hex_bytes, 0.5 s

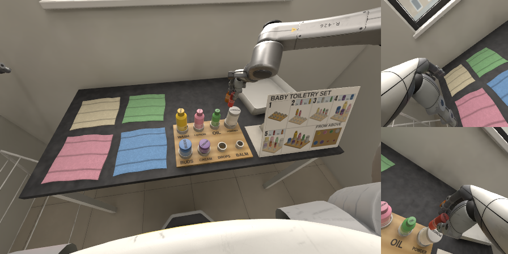R 193 403 495, 0 100 1, -1 -1 100, 17, tips 15 31 134, 26 65 135, 7 65 135, -11 47 60. L -511 204 301, 0 100 0, 14 0 -99, 104, tips 9 10 133, 25 -112 135, 7 -113 135, -11 -113 131. Base. Head -8 52. Camera 632, 0 79 61, 100 0 0

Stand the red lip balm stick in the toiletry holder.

6B13B18517FF80676EFA28017F77F48008008008008008008008008008048037FD800800800000800800800800800800800800800800800800800800800800800
